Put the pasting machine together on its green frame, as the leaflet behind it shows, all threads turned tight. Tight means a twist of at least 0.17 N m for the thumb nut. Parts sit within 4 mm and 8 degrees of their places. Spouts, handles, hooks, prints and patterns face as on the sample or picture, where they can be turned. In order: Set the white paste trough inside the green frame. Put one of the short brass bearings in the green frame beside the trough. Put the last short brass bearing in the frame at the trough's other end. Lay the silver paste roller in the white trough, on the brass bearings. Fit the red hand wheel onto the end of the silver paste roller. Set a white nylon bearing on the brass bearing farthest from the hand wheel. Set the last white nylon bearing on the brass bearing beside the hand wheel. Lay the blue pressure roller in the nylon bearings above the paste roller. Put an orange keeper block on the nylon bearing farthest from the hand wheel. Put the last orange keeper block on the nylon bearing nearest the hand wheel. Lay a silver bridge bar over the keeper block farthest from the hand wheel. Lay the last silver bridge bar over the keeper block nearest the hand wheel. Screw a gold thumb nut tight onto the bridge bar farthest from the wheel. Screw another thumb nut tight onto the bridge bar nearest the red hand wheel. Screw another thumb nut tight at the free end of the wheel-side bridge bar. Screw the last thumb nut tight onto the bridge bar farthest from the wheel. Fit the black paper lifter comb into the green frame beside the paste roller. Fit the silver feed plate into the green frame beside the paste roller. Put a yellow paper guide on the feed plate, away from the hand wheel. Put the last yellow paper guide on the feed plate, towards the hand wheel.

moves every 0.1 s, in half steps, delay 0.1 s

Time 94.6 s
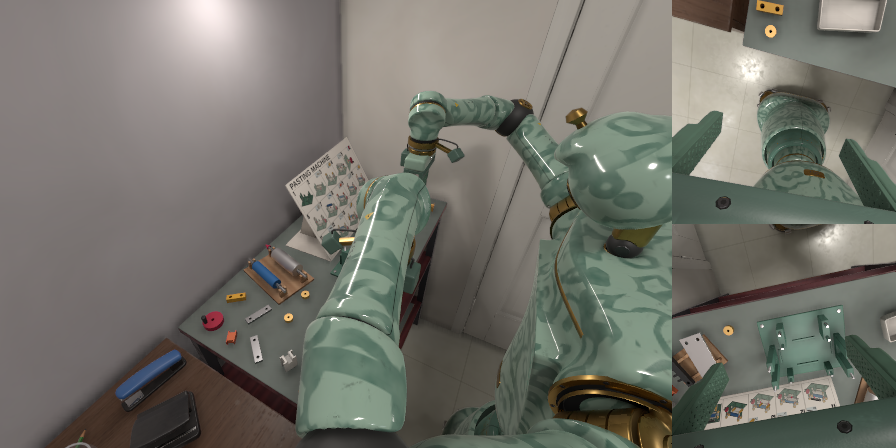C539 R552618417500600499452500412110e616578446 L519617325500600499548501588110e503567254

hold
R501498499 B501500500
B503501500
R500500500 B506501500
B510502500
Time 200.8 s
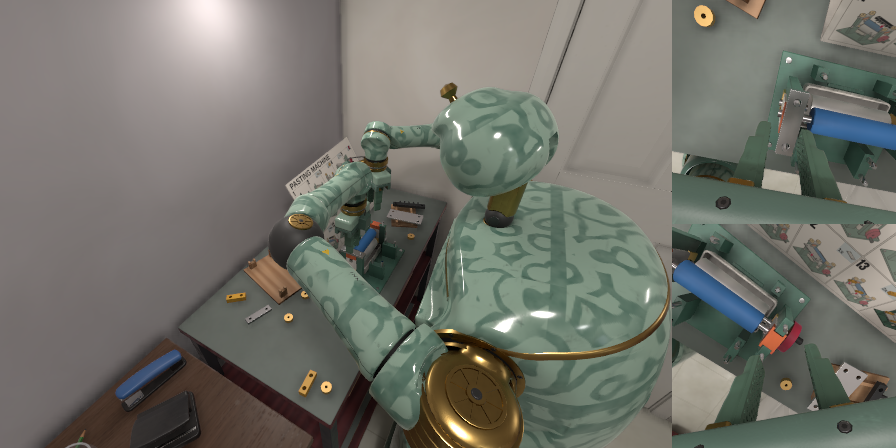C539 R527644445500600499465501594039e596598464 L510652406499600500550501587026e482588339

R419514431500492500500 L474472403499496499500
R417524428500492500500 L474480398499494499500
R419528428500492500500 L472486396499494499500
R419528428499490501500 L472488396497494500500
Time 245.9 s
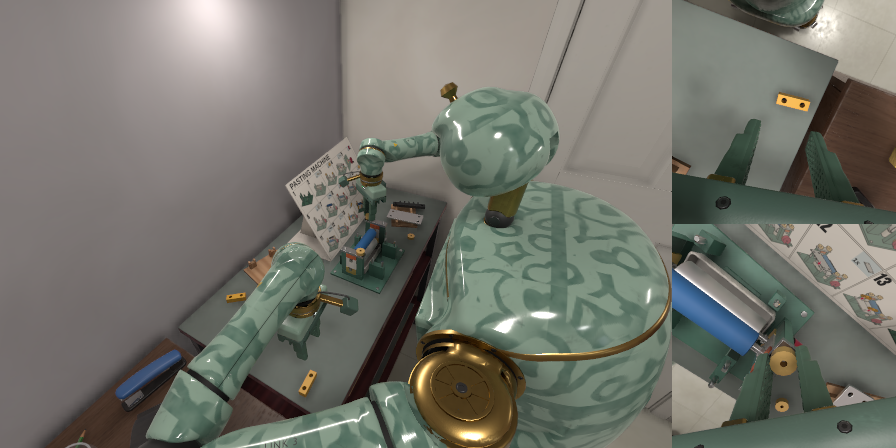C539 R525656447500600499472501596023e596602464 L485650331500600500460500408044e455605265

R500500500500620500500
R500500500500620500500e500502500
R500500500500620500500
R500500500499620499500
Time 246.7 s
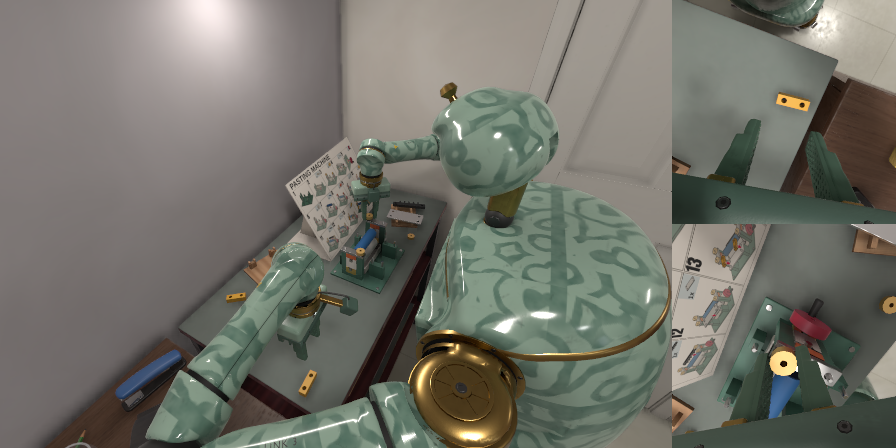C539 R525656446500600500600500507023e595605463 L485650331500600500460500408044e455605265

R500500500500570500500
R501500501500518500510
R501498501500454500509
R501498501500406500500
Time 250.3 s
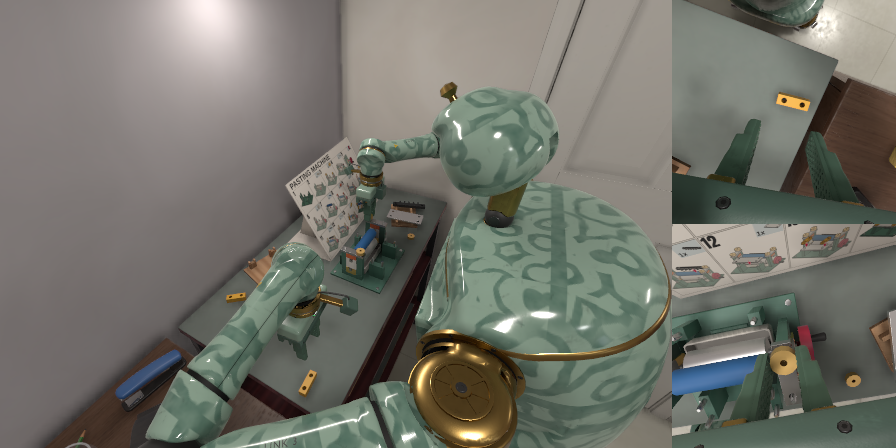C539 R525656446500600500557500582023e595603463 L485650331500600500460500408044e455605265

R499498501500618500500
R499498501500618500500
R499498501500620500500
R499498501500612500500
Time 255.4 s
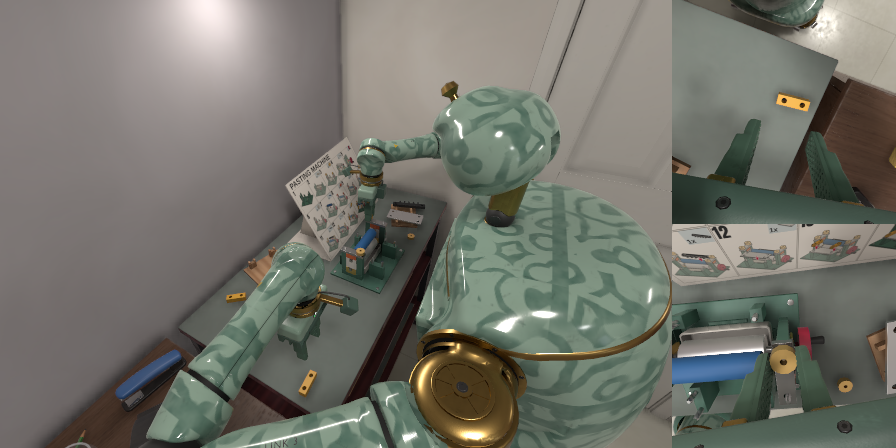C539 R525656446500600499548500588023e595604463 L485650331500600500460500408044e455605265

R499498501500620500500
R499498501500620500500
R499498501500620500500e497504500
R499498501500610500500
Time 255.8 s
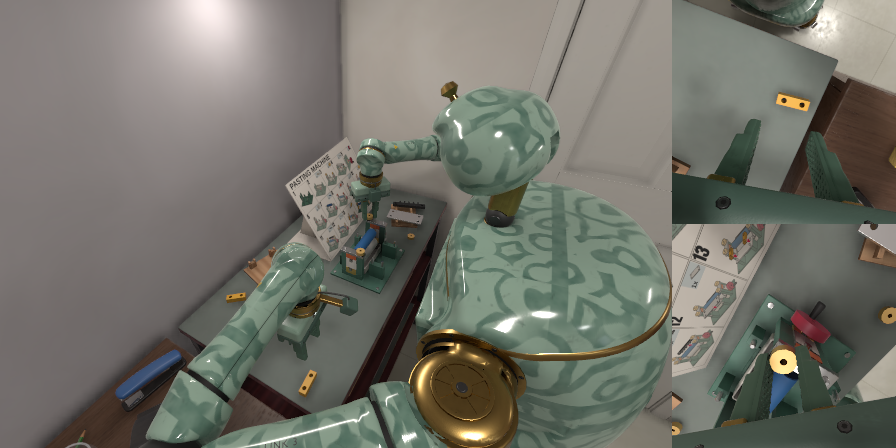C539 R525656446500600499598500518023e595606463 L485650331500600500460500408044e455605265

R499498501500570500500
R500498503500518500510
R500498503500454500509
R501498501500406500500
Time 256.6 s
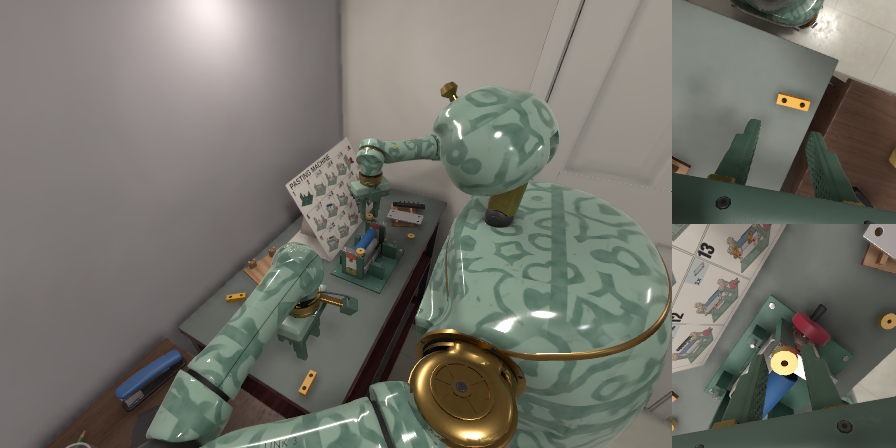C539 R525656446500600499590500543032e595605463 L485650331500600500460500408044e455605265

R500500500500382500500
R500500500499382501500
R503498500499380501500
R503498500501380501500
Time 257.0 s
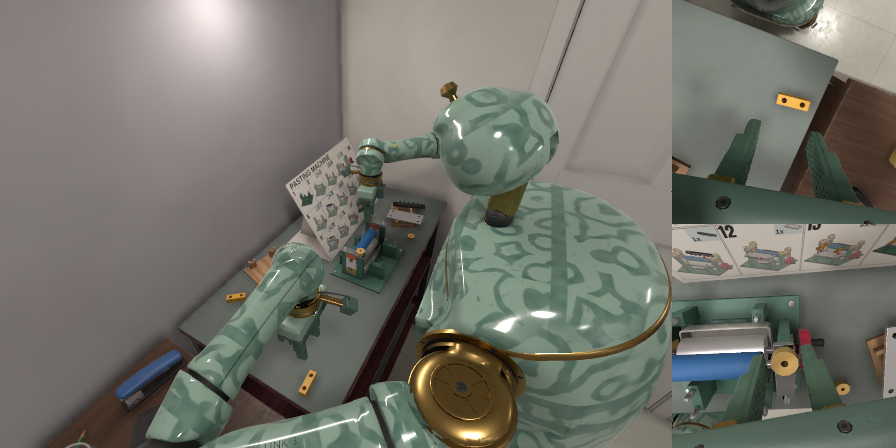C539 R525656446500600499523501597032e595603463 L485650331500600500460500408044e455605265

R500498500500380500500
R500498500500382500500
R500500500500380500500
R500500500500380500500
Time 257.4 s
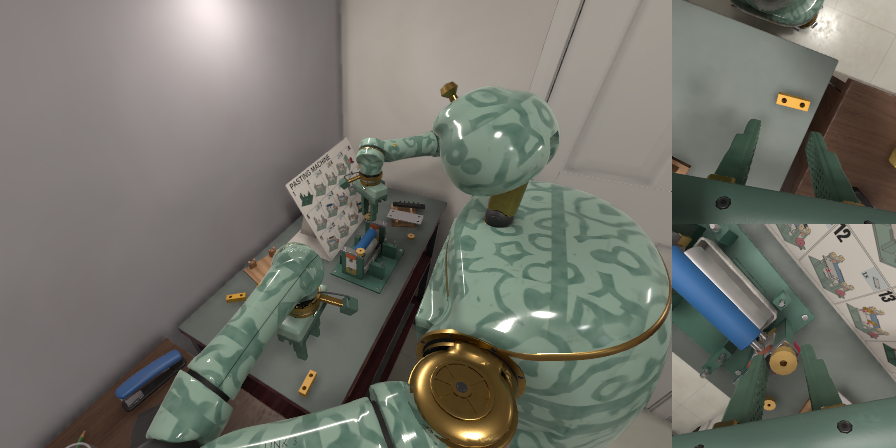C539 R525656447500600499439501579032e595601464 L485650331500600500460500408044e455605265

R500500500500380500500
R500498500500382500500e497484500
R501498499500382500500
R501498499500388500500
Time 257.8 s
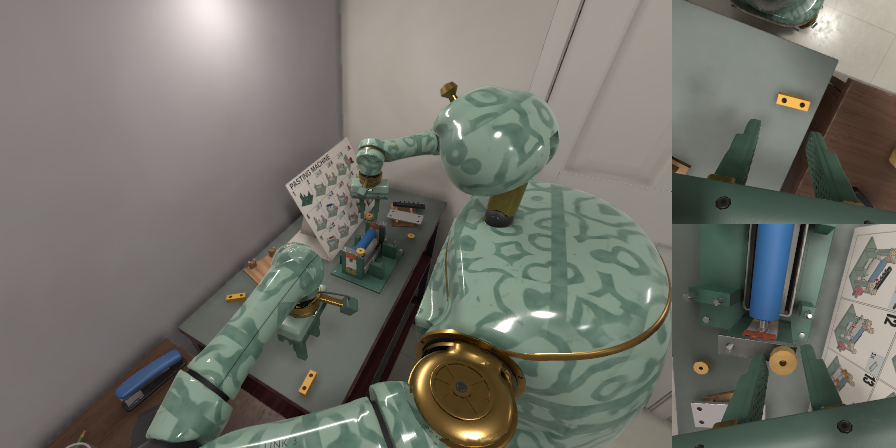C539 R525656447500600499400500502032e595599464 L485650331500600500460500408044e455605265

R500498500500430500500
R500500500500484500483
R501500499500546500500
R501500499500594500500
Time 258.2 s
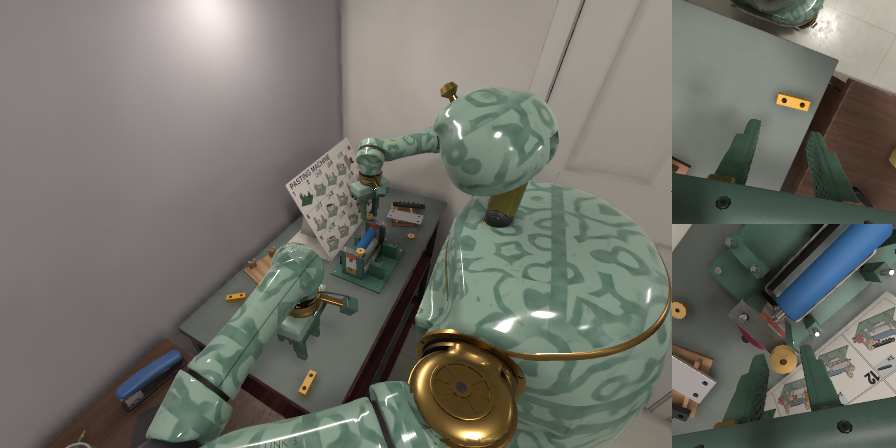C539 R525656447500600499412500452023e595598464 L485650331500600500460500408044e455605265

R501500499500616500500
R501500499500620500492
R501500499500620500500
R500500497500620500500
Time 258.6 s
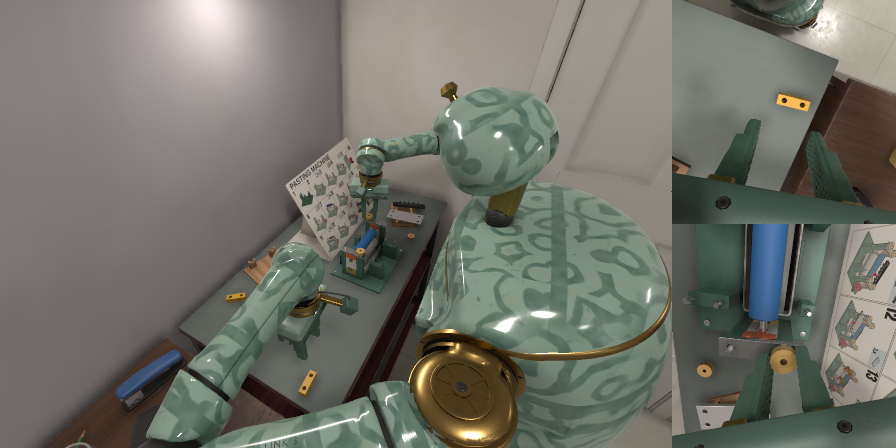C539 R525656447500600499404501528022e595600464 L485650331500600500460500408044e455605265

R499500499500618500500
R499500499500618500500e500502500
R499500499500620500500
R499500499500620500500
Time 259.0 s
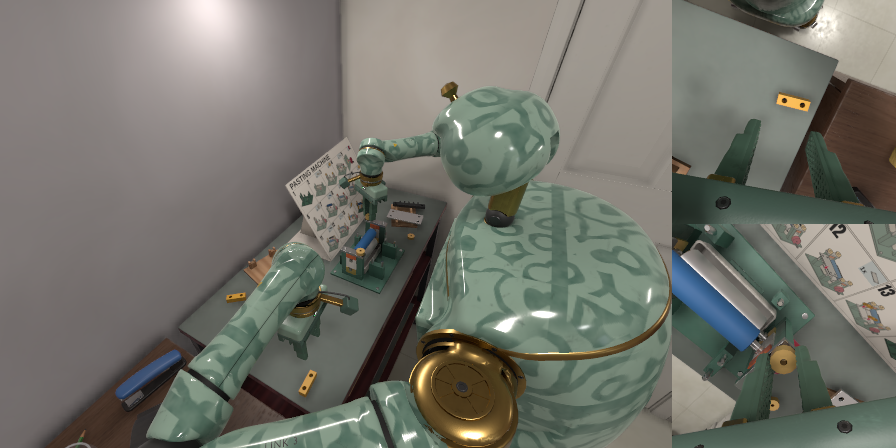C539 R525656447500600499461501592022e595602464 L485650331500600500460500408044e455605265

R499500499500620500500
R499500499500620500500
R499500499500618500500
R497500500500618500500
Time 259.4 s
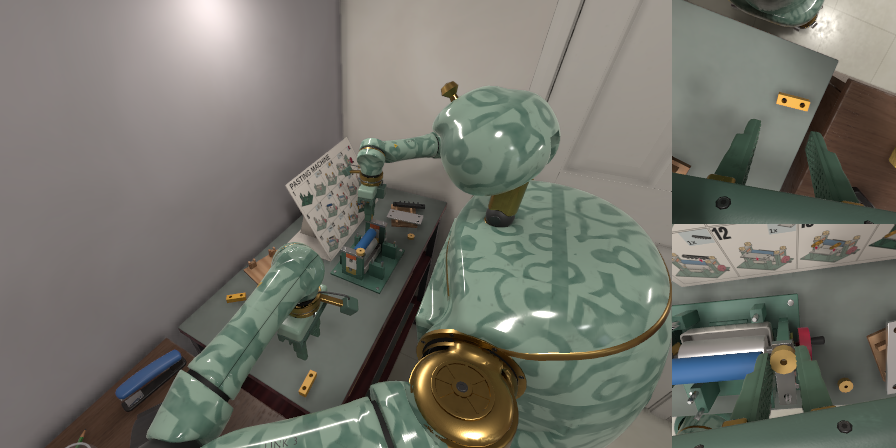C539 R525656446500600499548501588022e595604463 L485650331500600500460500408044e455605265

R497500500500620500500
R497498500500620500500
R499498501500620500500
R499498501500612500500e497504500
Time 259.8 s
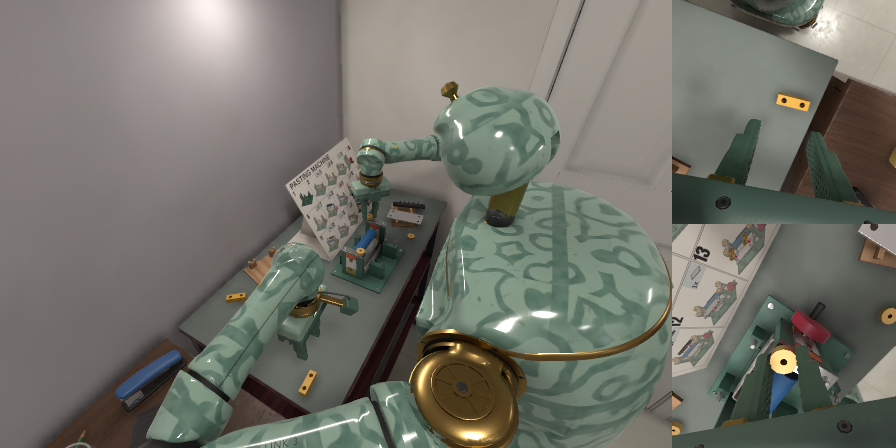C539 R525656446500600500598500518022e595606463 L485650331500600500460500408044e455605265

R499498501500570500500
hold
hold
R500498500500500500500
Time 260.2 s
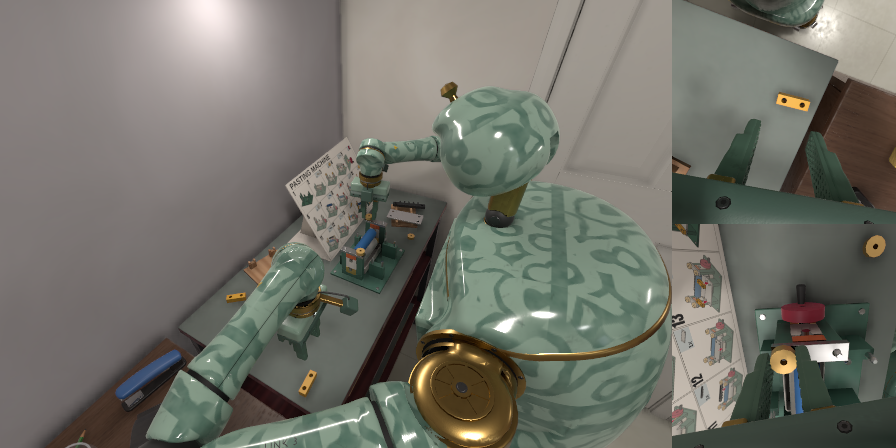C539 R525656446500600500594500465022e595607463 L485650331500600500460500408044e455605265

hold
hold
R500498500500450500510
R500498500500400500500
R500500500500382500500
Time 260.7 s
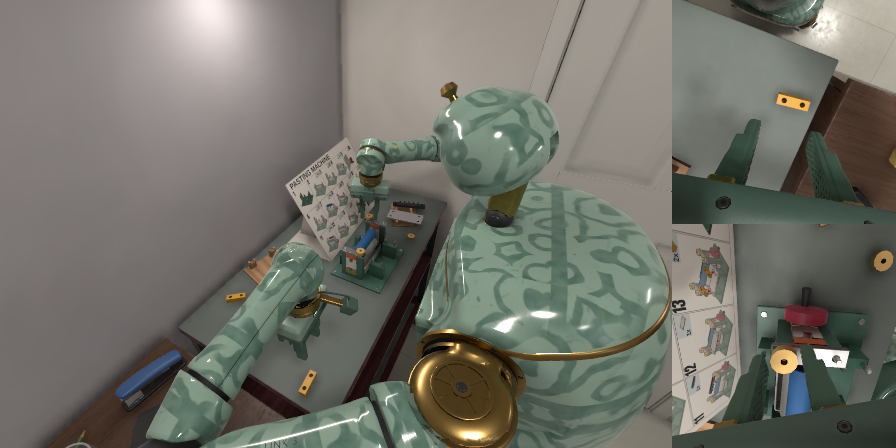C539 R525656446500600500599500489032e595607463 L485650331500600500460500408044e455605265

R501500501500380500500
R503498500500380500500
R501498499500382500500
R501498499500380500500
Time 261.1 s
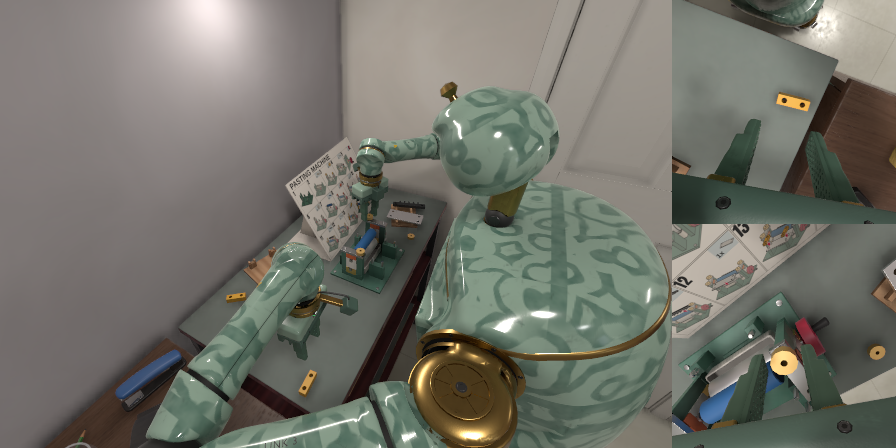C539 R525656447500600499571500571032e595605463 L485650331500600500460500408044e455605265

R500500500500380500500
R500500500500380500500
R500498500499380501500
R501498499499382501500
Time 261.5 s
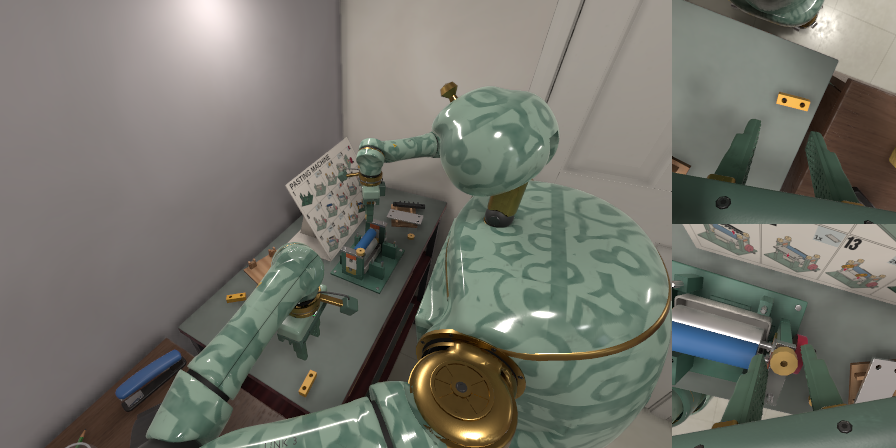C539 R525656447500600499489501599032e595603464 L485650331500600500460500408044e455605265

R503498500500382500500
R501500501500380500500
R500498500500380500500
R499500499500380500500
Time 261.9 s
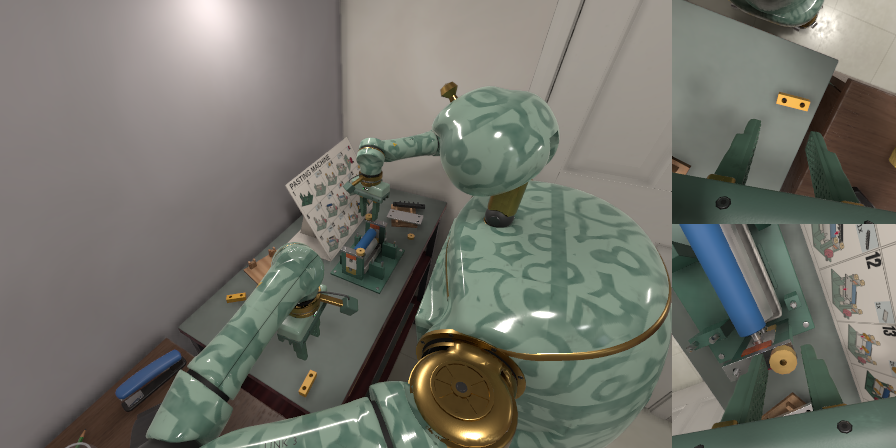C539 R525656447500600499416501554032e595601464 L485650331500600500460500408044e455605265

R499498499500380500500e501484501
R500498500500382500500
R501498499500390500500
R501500499500430500500
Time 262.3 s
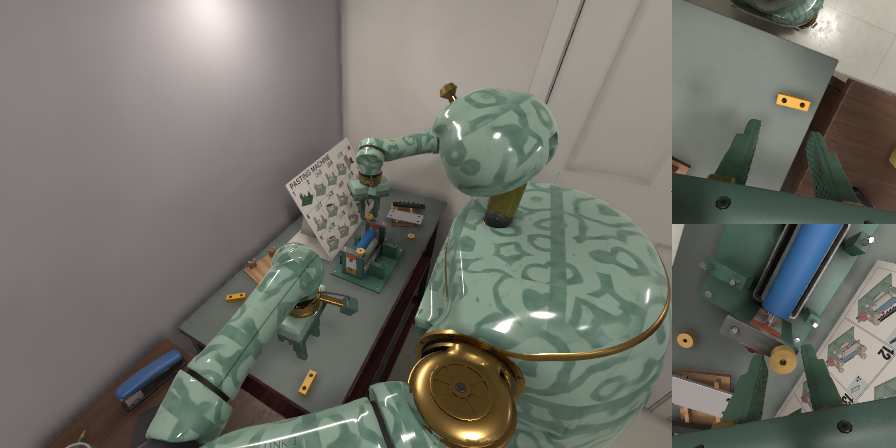C539 R525656447501600499405500469032e595598464 L485650331500600500460500408044e455605265

R500500500500482500482
R500498500500542500500
R500498500500588500500
R500498500500608500500
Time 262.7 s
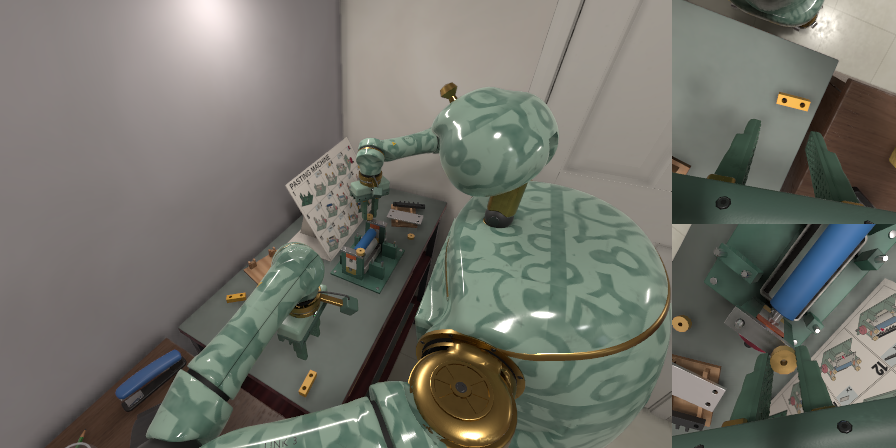C539 R525656447501600499404500471022e595598464 L485650331500600500460500408044e455605265

R500498500500610500500
R500498500500610500500
R500498500500610500500
R500498500500612500500
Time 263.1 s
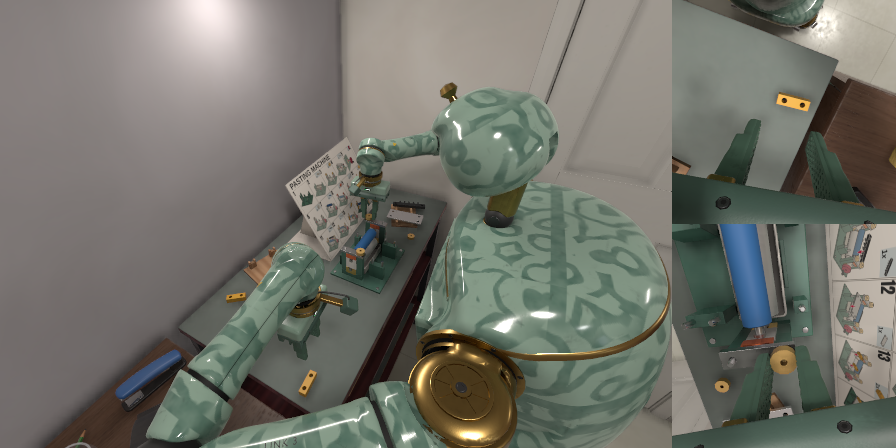C539 R525656447500600499414501551022e595600464 L485650331500600500460500408044e455605265

R499498499500610500500
R499498499500610500500e500500500
R499498499500610500500
R499498499500610500500
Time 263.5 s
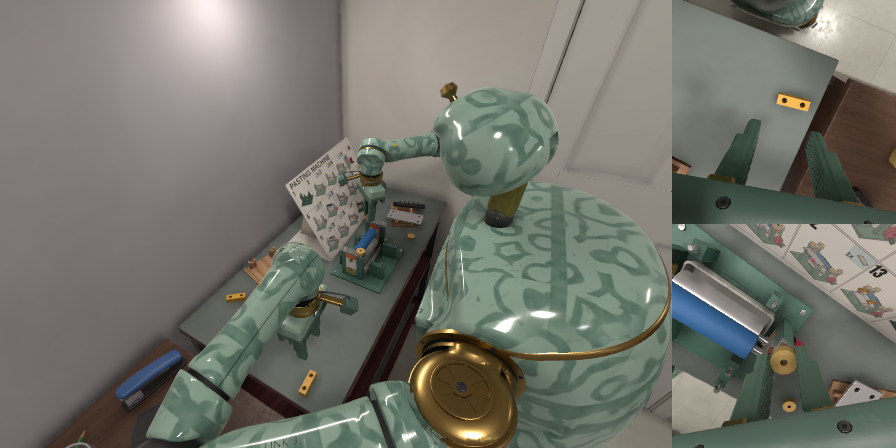C539 R525656447500600499479501598022e595602464 L485650331500600500460500408044e455605265

R499498499500610500500
R499498499500610500500
R499498499500612500500
R499498499500612500500
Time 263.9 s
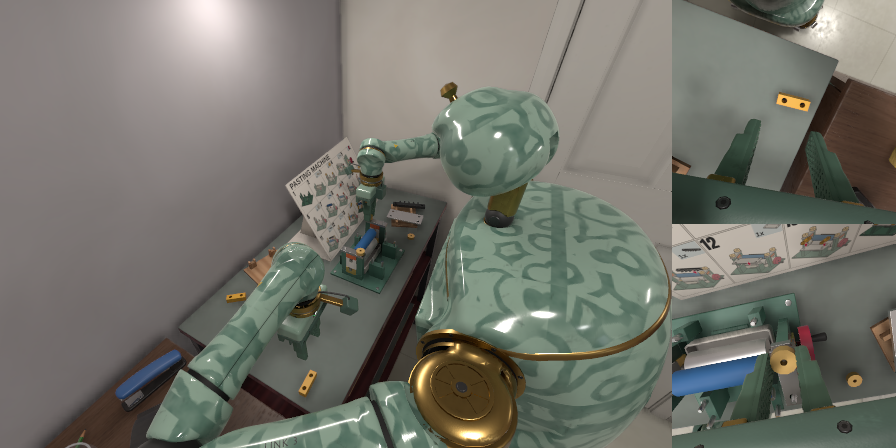C539 R525656446500600499558501582022e595604463 L485650331500600500460500408044e455605265

R499498499500610500500
R499498499500610500500
R499498499499610499500
R499498499499610499500
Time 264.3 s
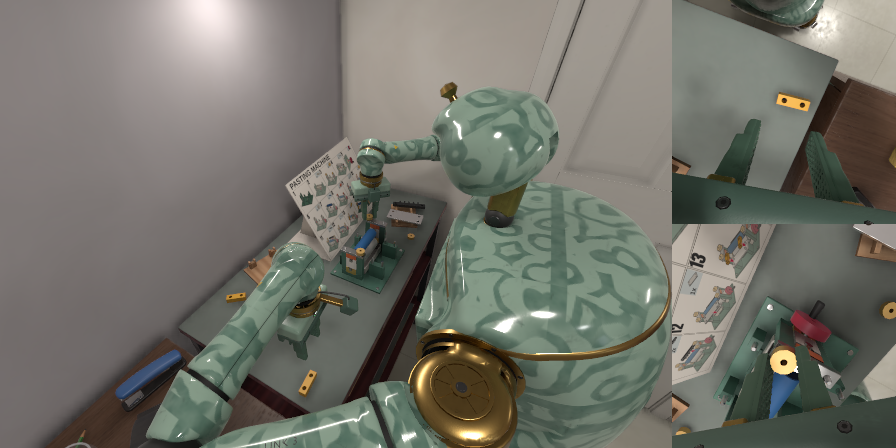C539 R525656446500600500599500512022e595606463 L485650331500600500460500408044e455605265

R499498499499604499500
R499498499499584499500e497502500
R500498500499558499500
R500498500499546499500
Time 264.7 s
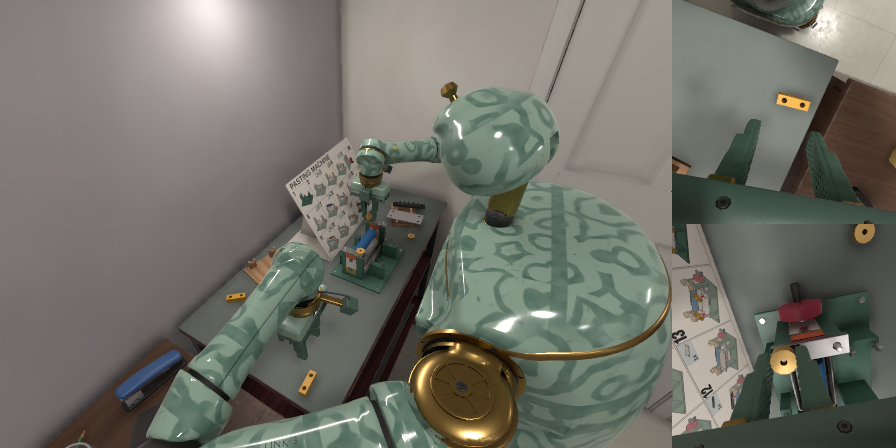C539 R525656446500600500585500447022e595608463 L485650331500600500460500408044e455605265

R500498500499542499500
R500498500500528500500
hold
hold
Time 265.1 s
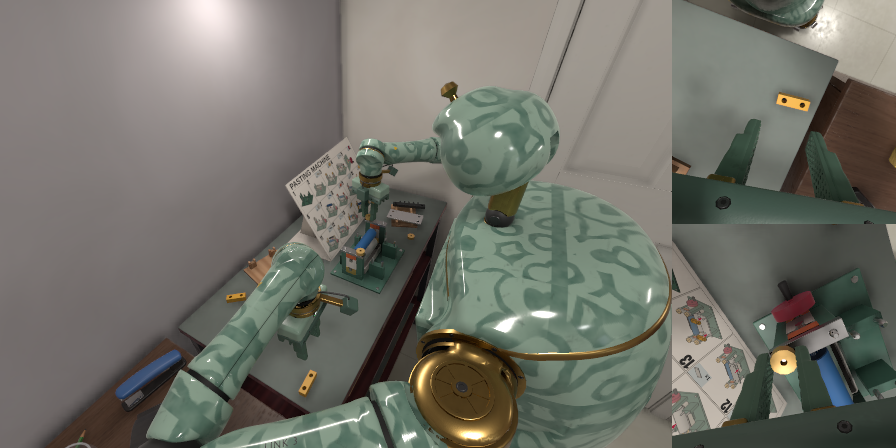C539 R525656446500600500571500429022e595608463 L485650331500600500460500408044e455605265

R500498500500500500500
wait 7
R500500500500494500510
R500498500500454500509
R501498499500414500500
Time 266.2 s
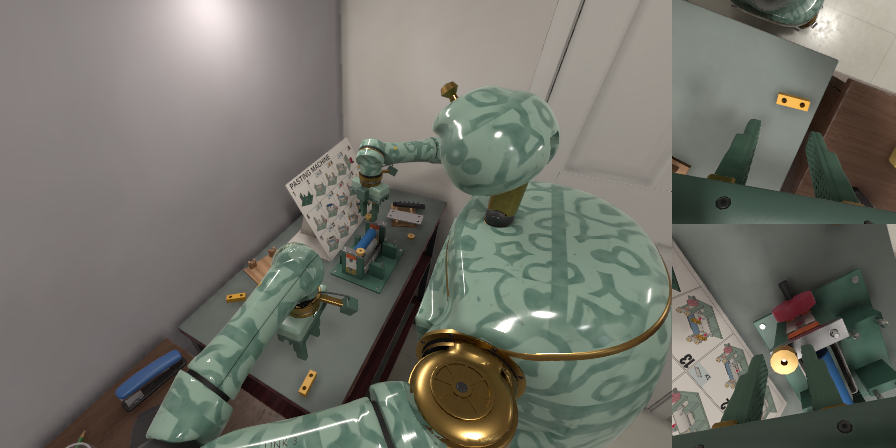C539 R525656447500600500574500433032e595608463 L485650331500600500460500408044e455605265

R501498499500434500500
R501500499500478500483
R500498500500514500500
R500498500500536500500
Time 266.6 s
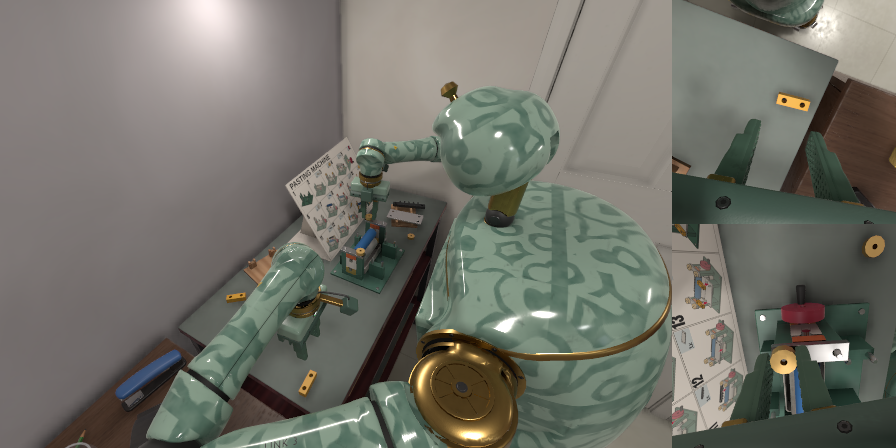C539 R525656446500600500593500464023e595607463 L485650331500600500460500408044e455605265

R500498500500546500500
R500500500500544500500
R500500500500530500500
hold
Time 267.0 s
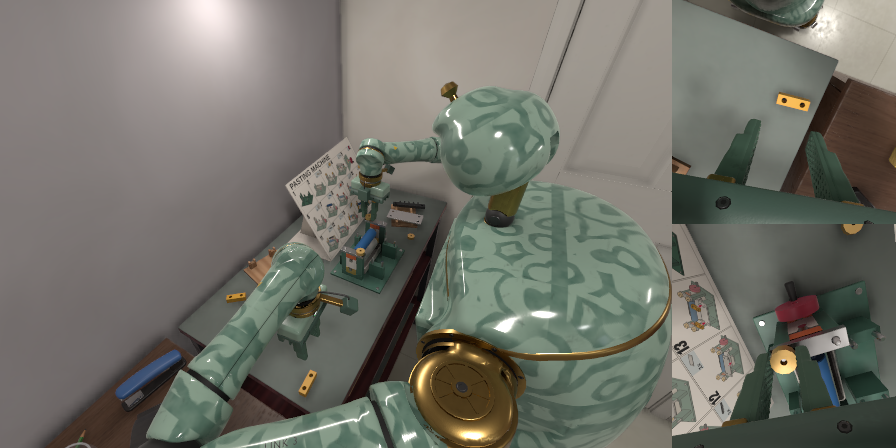C539 R525656446500600500580500440023e595608463 L485650331500600500460500408044e455605265

hold
R500500500500506500510
R500500500500506500508
R499496499500502500500
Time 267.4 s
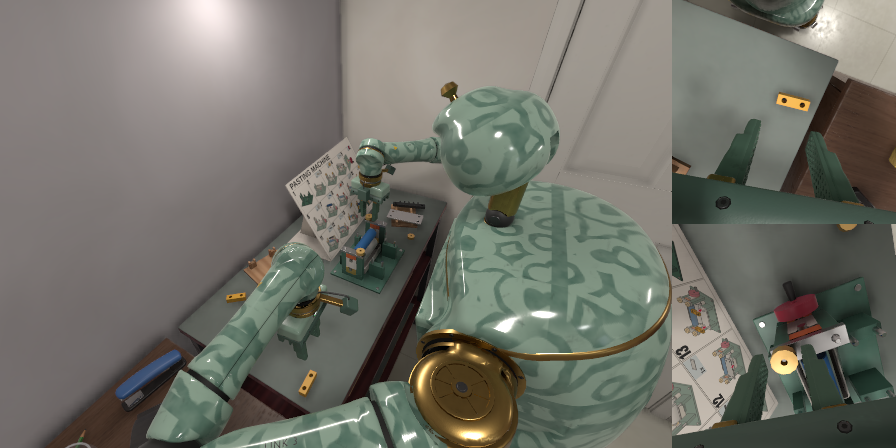C539 R525656447500600500578500437031e595608463 L485650331500600500460500408044e455605265

R501478499500492500500
R504462499500482500500
R517462500500468500500
R528472503500454500513
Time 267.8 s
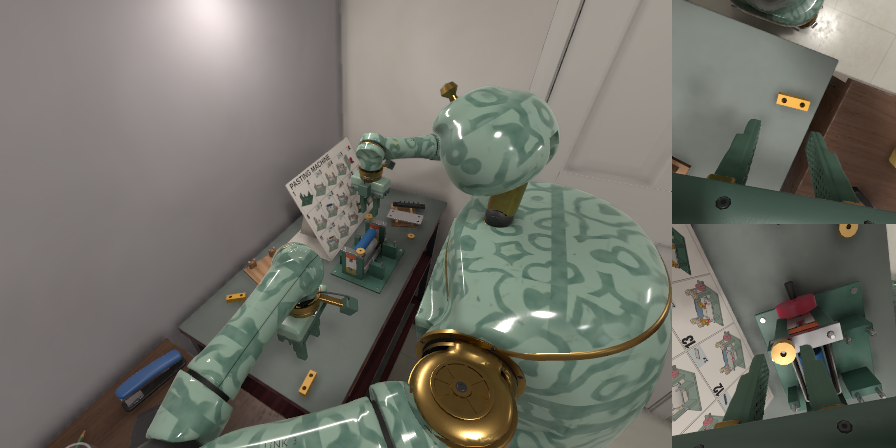C539 R525651446500600500583500445031e594607463 L485650331500600500460500408044e455605265

R537488504500444500500
R540500504500440500500
R538508505500438500500
R537510506500438500500
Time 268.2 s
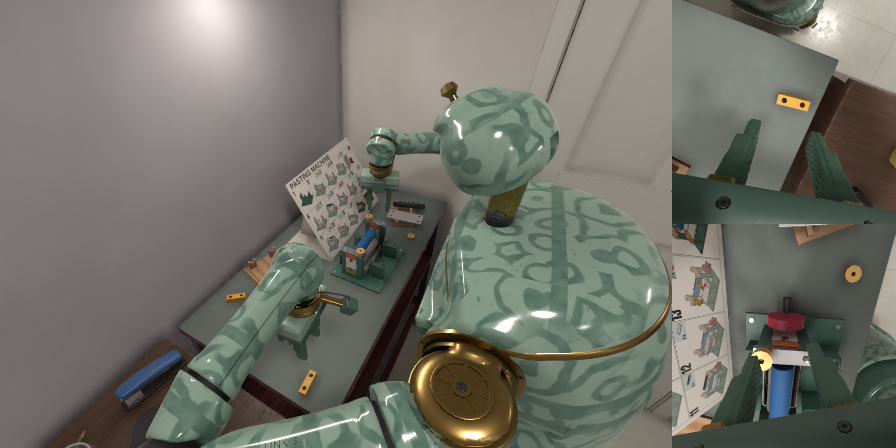C539 R533649447500600500599500484044e602603463 L485650331500600500460500408044e455605265

R534512506500438500500
R534514503500440500500
R531514503500440500500
R531514503500438500500
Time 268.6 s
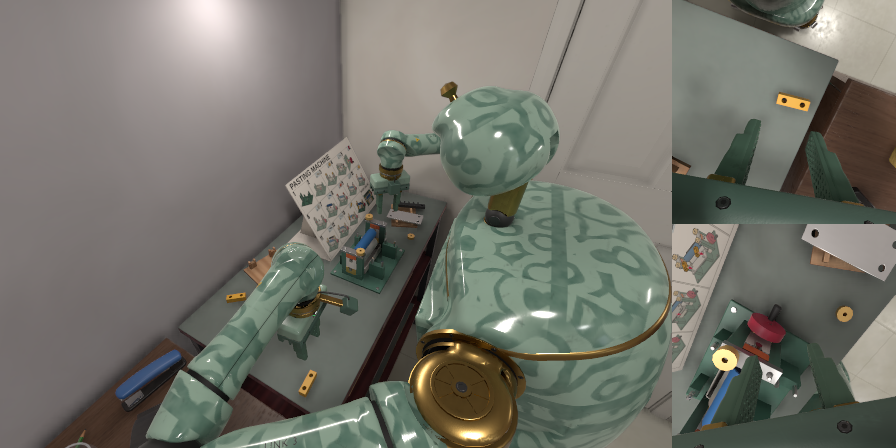C539 R540652448500600500596500529044e611602461 L485650331500600500460500408044e455605265

R530514505500438500500
R530514505500438500500
R528516503500438500500
R528516503500440500500
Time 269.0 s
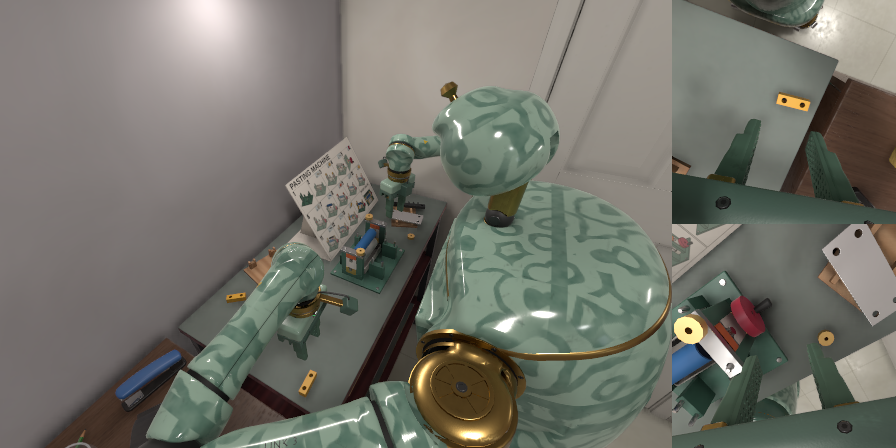C539 R547655449499600499572501569044e618601459 L485650331500600500460500408044e455605265

R528516503500440500500
R528516503500438500500
R530518505500438500500
R530520505500438500500
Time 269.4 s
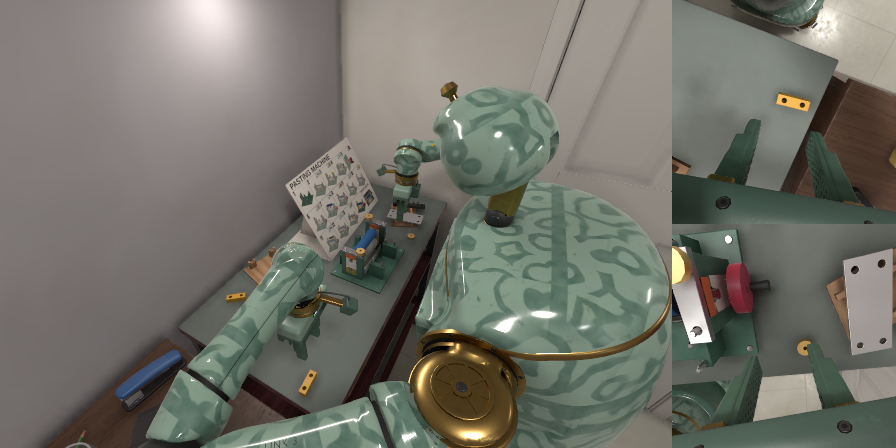C539 R553659450500600499534501594044e624599456 L485650331500600500460500408044e455605265

R528522503500438500500
R528524503500440500500
R527528505500440500500e520498489
R525532503500440500500e520500489
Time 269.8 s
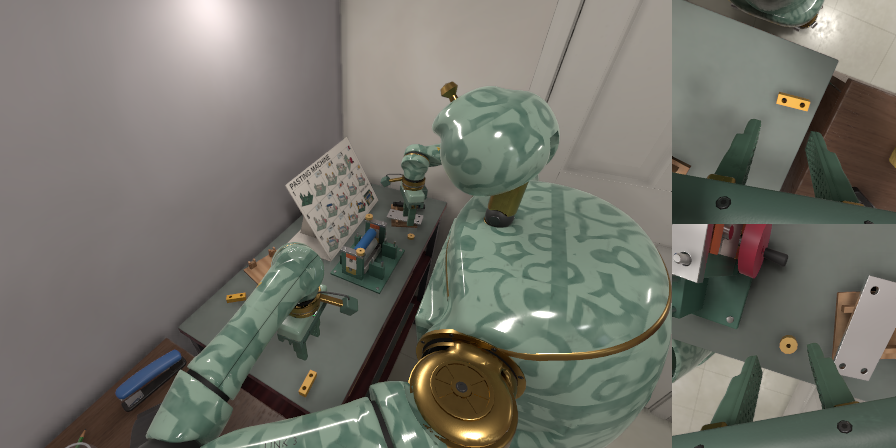C539 R559664451500600499488501599044e629596453 L485650331500600500460500408044e455605265

R520536503500444500500
R516540502501452499500
R507536502500470500500
R503530500500488500500
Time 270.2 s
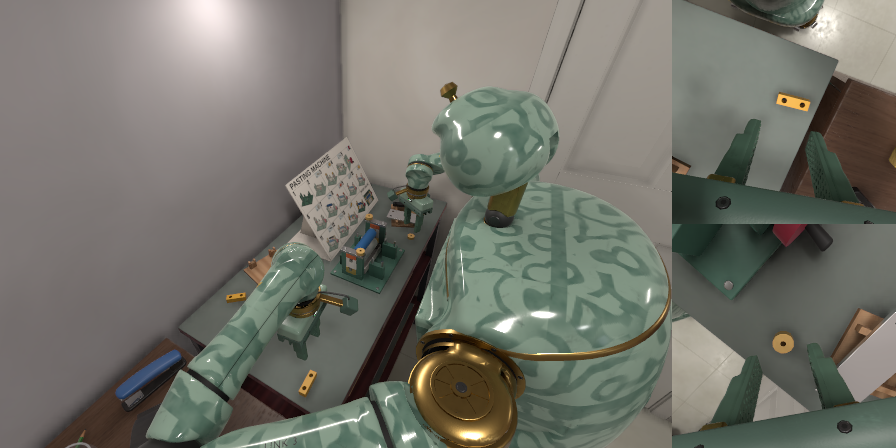C539 R562673452500600499452501588044e631596452 L485650331500600500460500408044e455605265

R501518499
hold
hold
hold
R500500500500506500500
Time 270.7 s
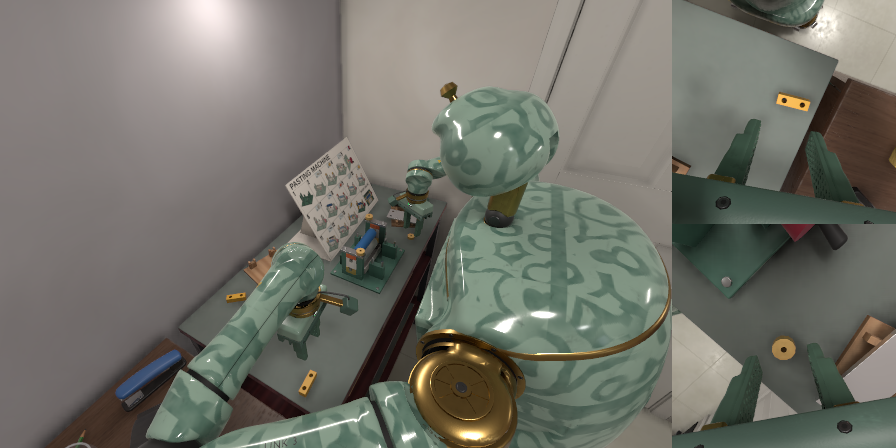C539 R563676452500600499449501586044e631597452 L485650331500600500460500408044e455605265

R500500500500512500500
R500504500500518500500
R501508499500522500500
R501510499500520500500
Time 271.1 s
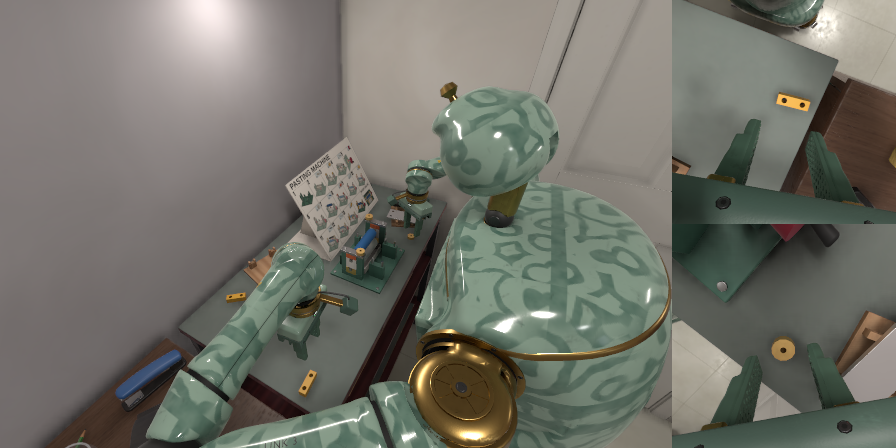C539 R562676452500600499457501590044e630597452 L485650331500600500460500408044e455605265

R501510499500516500500
R500512500501512501500
R500516500501508501500
R500518500500504500500
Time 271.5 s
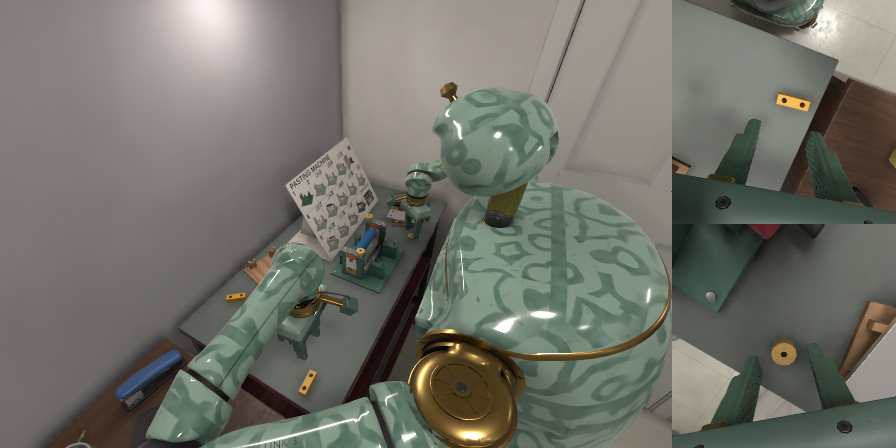C539 R562679452500600499468501595044e630598453 L485650331500600500460500408044e455605265

R500518500500500500471
R501510499500500500500
R501502499
hold
